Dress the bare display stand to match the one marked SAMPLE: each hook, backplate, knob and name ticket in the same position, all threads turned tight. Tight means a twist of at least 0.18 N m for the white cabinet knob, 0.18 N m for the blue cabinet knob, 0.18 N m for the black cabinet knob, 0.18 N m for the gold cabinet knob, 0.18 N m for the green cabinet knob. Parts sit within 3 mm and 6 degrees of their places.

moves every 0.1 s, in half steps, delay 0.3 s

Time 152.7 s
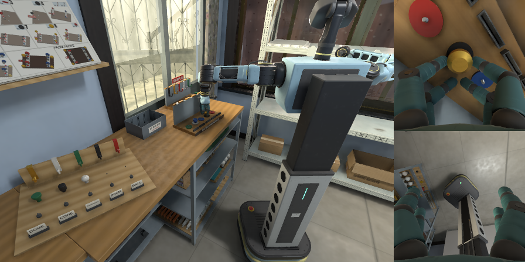C531 R716603545500600500574500433112t519434631i519566631m481566631r481434631e769557489 L518657568500600500520500402033t518525631i519476631m481490628r481509627e520569498

L514498486500372500500t500499500m500487503r500515503
L514498486500364500500m500492502e497492497
L515498489500362500500m500495501r500505501
L517498494500360500500r500503501
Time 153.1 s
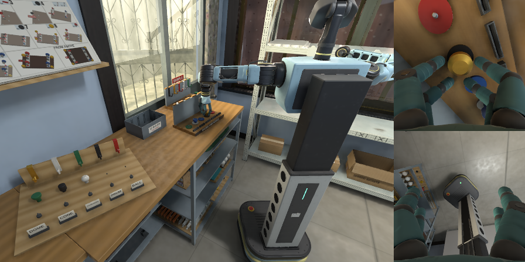C531 R716603545500600500574500433112t519434631i519566631m481566631r481434631e769557489 L520657567500600500550500413043t518530631i519471631m481481629r481518628e519569498

L518500496500360500500
L517500500500360500500
L516498504500362500500m500499500
L515498506500362500500
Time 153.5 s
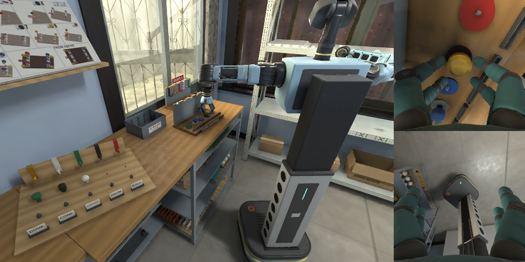C531 R716603545500600500574500433112t519434631i519566631m481566631r481434631e769557489 L523657565500600500598500481040t518528631i519472631m481473631r481527630e519568497

L514498509500362500500
L511500511500360500500e506498517
L506498513500360500500
L501498513499360502500
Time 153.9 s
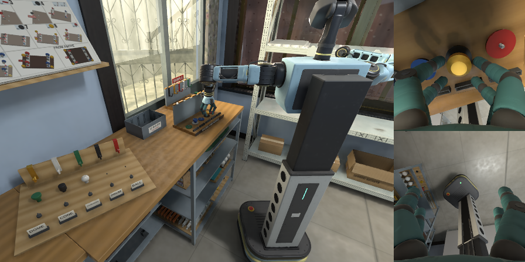C531 R716603545500600500574500433112t519434631i519566631m481566631r481434631e769557489 L525657566500600500578500563040t518528631i519472631m481473631r481528631e519569497

L499498515500362500500
L497500514500362500500
L493498512500362500500
L491498512500360500500
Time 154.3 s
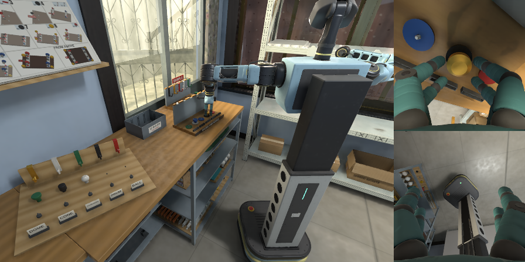C531 R716603545500600500574500433112t519434631i519566631m481566631r481434631e769557489 L527657569500600500501500600040t518528631i519472631m481472631r481528631e520569500

L488498508500360500500
L486500503500362500500e504496508
L485498501500362500500
L484498498500362500500
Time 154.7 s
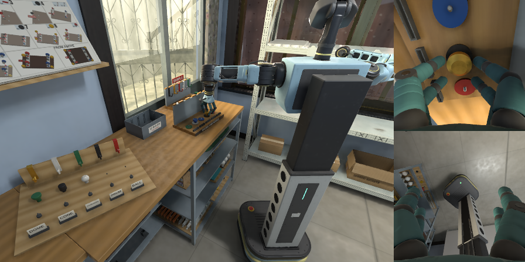C531 R716603545500600500574500433112t519434631i519566631m481566631r481434631e769557489 L525657571500600500425500566040t518528631i519472631m481472631r481528631e521570502

L483498494499360502500
L484498492499360502500
L483498489500362500500
L483500489500370500500
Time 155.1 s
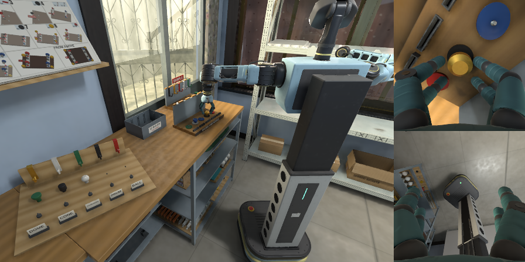C531 R716603545500600500574500433112t519434631i519566631m481566631r481434631e769557489 L523657572500600500401500485040t518528631i519472631m481472631r481528631e522569503

L488500491500410500500
L494500493500454500500
L499498497
hold
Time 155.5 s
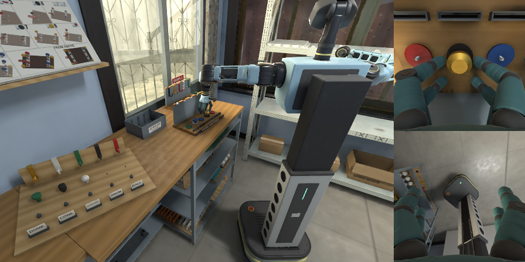C531 R716603545500600500574500433112t519434631i519566631m481566631r481434631e769557489 L519657571500600500447500415040t518528631i519472631m481472631r481528631e521570501

hold
Lt500495500i500505500m500504500r500495500
hold
Lt500495500i500505500m500504500
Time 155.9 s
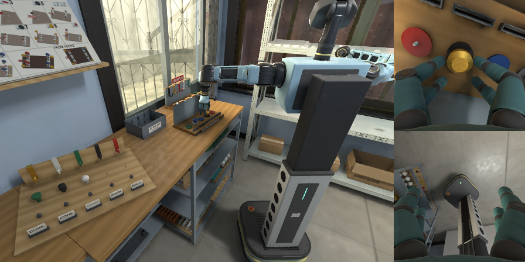C531 R716603545500600500574500433112t519434631i519566631m481566631r481434631e769557489 L519657570500600500465500406040t518528631i519472631m481472631r481528631e521570501

Lt500501500i500505500m500504500r500495500
Li500501500m500504501
Lt500495499i500505499m500504500r500496499
Lt500487497i500514496m500512496r500487496
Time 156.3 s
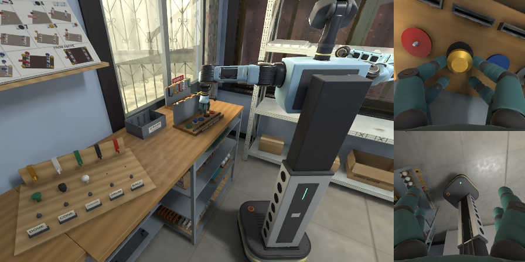C531 R716603545500600500574500433112t519434631i519566631m481566631r481434631e769557489 L519657570500600500465500406033t518525631i519475631m481476631r481523631e521570501

Lt500481494i500524491m500521491r500479491
L501498498500508500500t500481493i500526489m500521490r500479490
L504498506500550500500t500480493i500528489m500515493r500485493
L510498512500596500500t500482494i500526489m500507497r500493497e508496518
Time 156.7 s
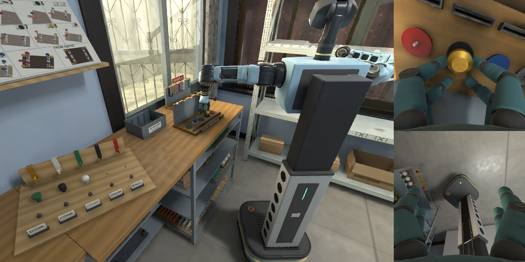C531 R716603545500600500574500433112t519434631i519566631m481566631r481434631e769557489 L519657570500600500465500406031t518524631i519477631m481484629r481515629e521570501

L516498515500628500500t500483494i500525490m500506498r500494498
L519498511502638501500t500484495i500524491m500505498r500495498
L522498508500640500500i500522492m500504499r500496499
L525498503500640500500t500485496m500503499r500497499
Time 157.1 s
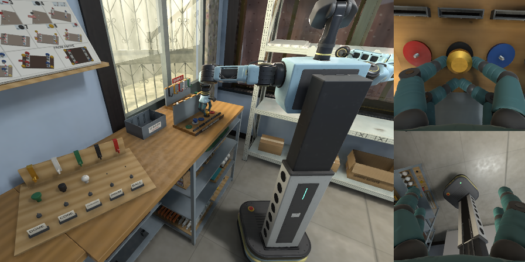C531 R716603545500600500574500433112t519434631i519566631m481566631r481434631e769557489 L519657572500600500433500426030t518523631i519477631m481493625r481505625e521570502

L524498498500642500500t500486496i500520493m500502499r500498499
L524498492500642500500t500487496m500501499r500499499
L521498489500640500500i500518494m500501500r500501500
L519498484500640500500t500488497i500517495m500500501e496494494
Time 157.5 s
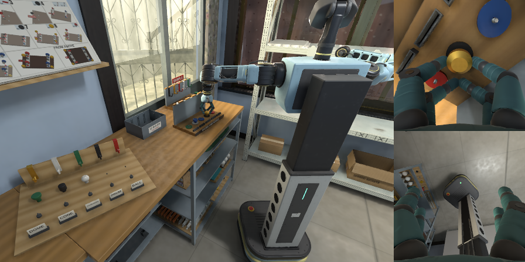C531 R716603545500600500574500433112t519434631i519566631m481566631r481434631e769557489 L523657573500600500400500504030t518523631i519477631m481493626r481506626e522570504

L516498480500640500500e495492492
L511498476500642500500
L507498477500642500500t500489497i500516495m500499500r500501501
L501500475500640500500t500490497i500515495m500498500r500502501
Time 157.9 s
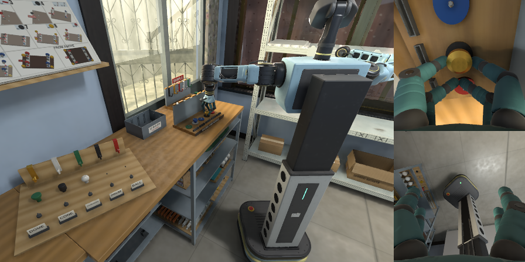C531 R716603545500600500574500433112t519434631i519566631m481566631r481434631e769557489 L527657572500600500439500580030t518523631i519477631m481492627r481507626e522570503

L497500475500640500500t500491498i500514496m500497501
L491498478498640499500m500497501r500503501
L486498480498642499500r500502501
L483500483500642500500m500499500
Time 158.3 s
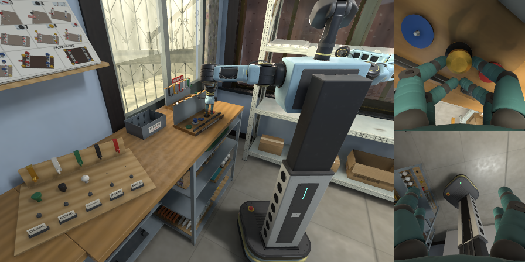C531 R716603545500600500574500433112t519434631i519566631m481566631r481434631e769557489 L528657568500600500523500597030t518523631i519476631m481491627r481508627e520569499

L481500489500642500500e496494492
L479500492500640500500e499494497
L477500498500640500500
L478500502500640500500
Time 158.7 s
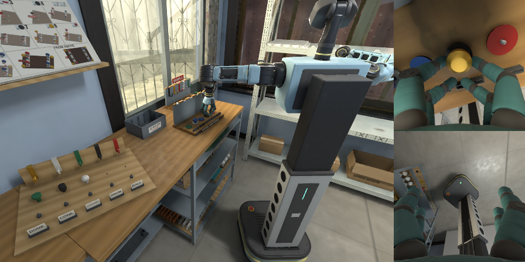C531 R716603545500600500574500433112t519434631i519566631m481566631r481434631e769557489 L525657564500600500590500544031t518523631i519476631m481489628r481510628e519569496

L480500507500642500500
L482500513500642500500
L485500516500642500500
L489500517500634500500
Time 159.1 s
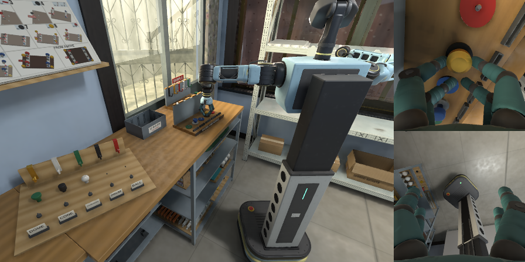C531 R716603545500600500574500433112t519434631i519566631m481566631r481434631e769557489 L521657564500600500591500459031t518523631i519476631m481489628r481510628e519568495

L495500513500592500500
L500500506500546500500
hold
hold
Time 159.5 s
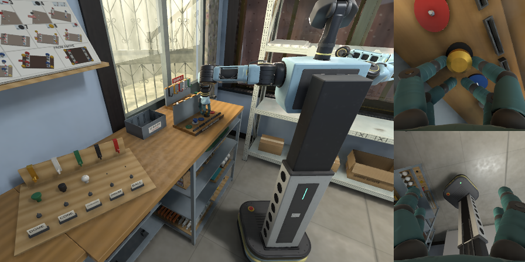C531 R716603545500600500574500433112t519434631i519566631m481566631r481434631e769557489 L519657567500600500529500404031t518523631i519476631m481489628r481510628e519569498

hold
L501498498499498502500t500493498i500511497
L501498498499494502500t500498499i500504499
L503500499500490500500t500501500i500499500m500499500r500501500
L507500498502480501500t500503500i500497500m500497500r500503500
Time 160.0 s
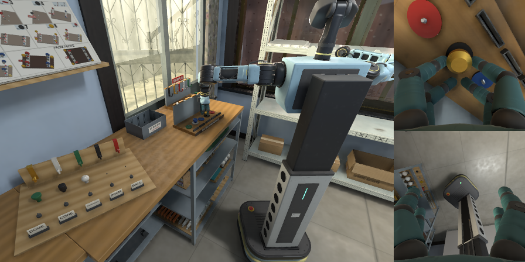C531 R716603545500600500574500433112t519434631i519566631m481566631r481434631e769557489 L518657568501600500518500402031t518523631i519476631m481489628r481510628e520570498

L511498493502442501500t500504500i500494500m500494500r500506500e498492499
L513498488500400500500t500505500i500494500m500488502r500513502
L514498486500372500500i500498500m500488503r500513503
L514500486500364500500t501500500m500490503r500511503
